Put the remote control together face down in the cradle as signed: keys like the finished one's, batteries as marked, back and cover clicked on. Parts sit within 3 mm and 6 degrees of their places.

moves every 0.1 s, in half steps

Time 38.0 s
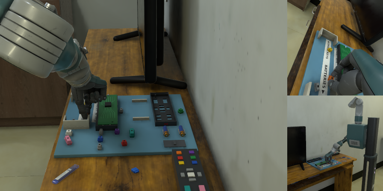C523 R460620505501600504526496597000t515536624i516558625m507544569r490541562l478540556e456540405

R502464501t500505499i500496499m500499500e506472495
R517462500500498500500i501495499m500500499r500500499l501500499e511460498
R538470497500494500500m500500498e515452503
R562482495500490500500t500503499i500496499e522438513
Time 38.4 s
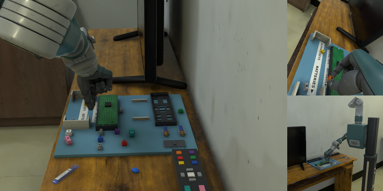C523 R465613505501600504523495597000t515537624i516557626m507544568r490541561l479540555e458533404

R577490495500486500500t500502499i500497499e529428528
R578494493500486500500i500498499m500500501
R573496493500490500500t500502499r500500501l500500501e522452532
R575498494500490500500i500499500m500500502e504502508
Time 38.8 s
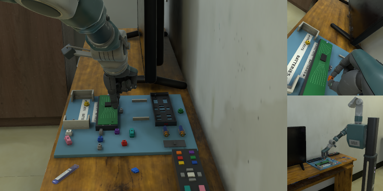C523 R482612503501600505515495599000t515536624i516557625m507544569r490541561l479540555e463520411

R581498493500488500500t501504499i501497499e496544499
R582500491500486500500i501495498m499500500
R583502492501486498500t501504499m500500499r500501499l501500499
R578504493501486498500i500496499m500500498
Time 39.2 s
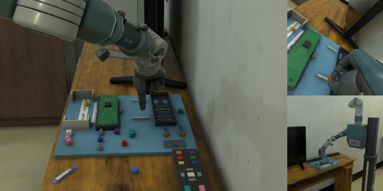C523 R500613501500600505506495600000t516536624i516557625m506544569r490541561l479540555e463529412

R567510495501488498500t500505499r500501498
R549516496500492500500r500500499
R526522498
R510518500t501504499
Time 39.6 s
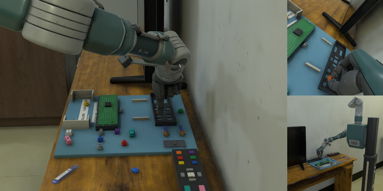C523 R509617501499600505500495600000t515537624i516557625m506544568r490541560l479540555e464536417

R500510500t501503499i501497499
Rt500502499i500498499m500500501r500500501
Rl500500501
Rm500500502r500500502
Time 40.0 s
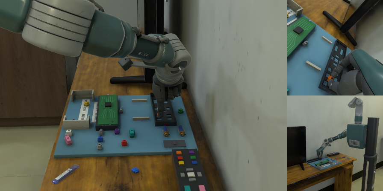C523 R509617501499600505501495600000t515536624i516557625m507544569r490541561l479540555e464537418

R498502499500498500500t501505499i501496499m500500501r500500501
R498506496499494502500m500500499r500500499
R498512496l500500499
R500514497m500500498
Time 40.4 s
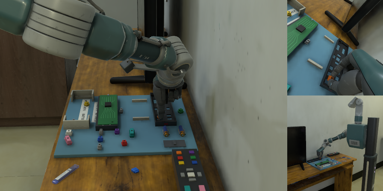C523 R509619500498600505498495600000t516537624i516557625m507544569r490541561l478540555e463538419

R498512499498498499500t500504499
hold
Rt500503499
Ri500497499
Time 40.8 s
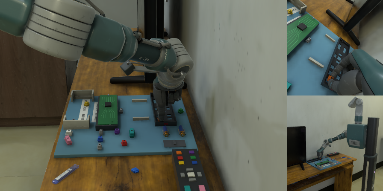C523 R509620500499600504497496600000t515537624i516557625m507544568r490541561l478540555e463539419

Rm500500501
hold
R498502499i501496499
R497502498t501504499
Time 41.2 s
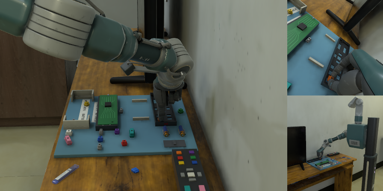C523 R509620499499600504497496600000t516537624i516558625m507544569r490541561l478540555e463539419

Rm500500499
Ri500495498
Rt500502499i500498499
Rt499496501i499504501m500500506r500499505l500499504
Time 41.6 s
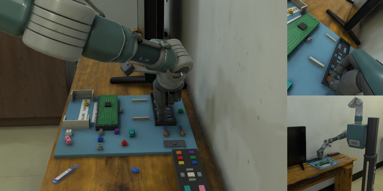C523 R509620499499600504497496600000t516540623i517554624m507544568r490541561l478540555e463539419

Rt499489502i499509502
Rt499487502i499508501l501500504
Rt498487501r500500502
Rt499490501
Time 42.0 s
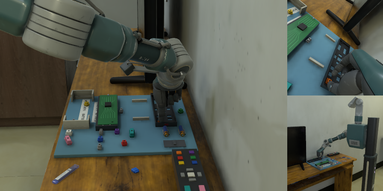C523 R509620499499600504497496600007t515531624i516562625m507544574r490540566l479539560e463539419

R497492500t499492501e501490498
R497470500e503476492
R488454506500504500500t500499500
R469452517500512500500t501505500
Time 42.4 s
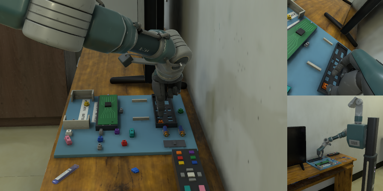C523 R508614500499600504499496600012t514526625i516562625m507544574r490540566l479539560e464535417

R449466528500520500500
R436480536500526500500t501504500
R431492540500530500500
R436496536500528500500e517436524
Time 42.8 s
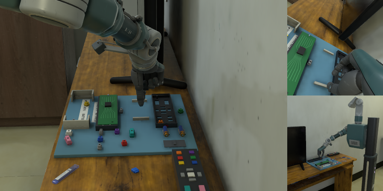C523 R495611507500600504518496598008t515530625i516562625m507544574r490540566l479539560e465525415

R444498532500522500500t500501500e514448525
R450498526502518501500e505490511
R448500525502520501500e492538487
R437500531500526500500e483576479
